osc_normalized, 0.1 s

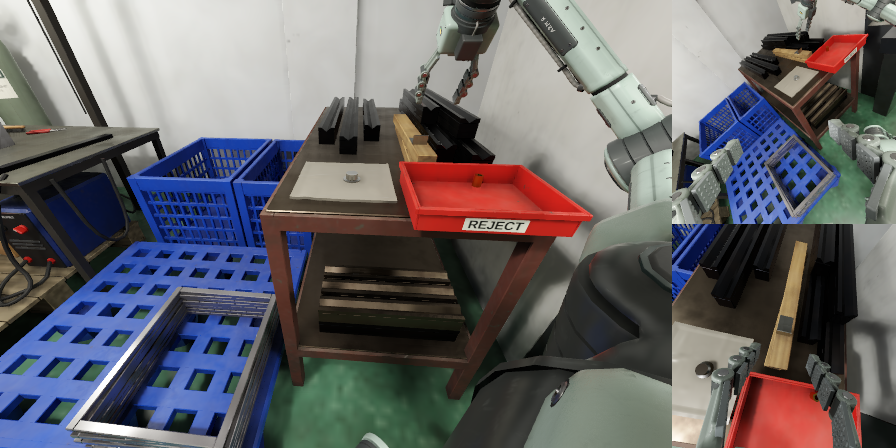R 469 -642 197, 42 -41 -81, -70 -72 0, 70. L 435 96 331, 36 -77 -52, -93 -25 -27, 116. Camera 135 -57 280, 63 -54 -56, -65 -76 0

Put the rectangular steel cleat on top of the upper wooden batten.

[0.000, 0.000, 0.000, 0.000, 0.000, 0.000, -0.20, 0.000, 0.000, 0.000, 0.000, 0.000, 0.000, -1.00]
